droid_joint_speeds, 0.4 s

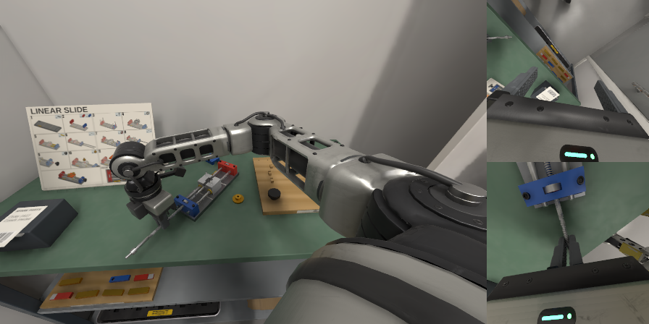R joints 82 26 -89 95 -97 88 142, 446 -77 48, 0 0 -100, -96 -29 0, 7. L joints -35 134 53 95 125 -94 38, 420 262 301, 0 0 -100, 0 100 0, 110. Torso joints 434. Base. Head -43 36. Camera 104 -60 443, 59 -55 -59, -68 -73 0

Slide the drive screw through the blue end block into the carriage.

[0.00, 0.16, 0.01, 0.01, 0.01, -0.01, -0.15, 1.00, 0.00, 0.00, 0.00, 0.00, 0.00, 0.00, 0.00, 0.00, 0.000, 0.000, 0.000, 0.000, 0.00, 0.00]
